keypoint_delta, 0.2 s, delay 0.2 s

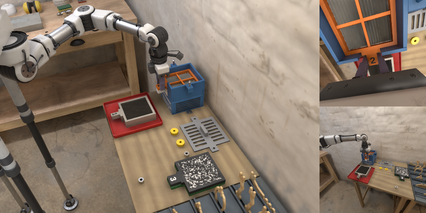R -38 747 1013, 0 100 0, 32 0 -95, 27. Base. Camera 865, -4 65 76, 100 6 0

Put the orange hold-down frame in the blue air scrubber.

R500501500495500513504500487 B500500500
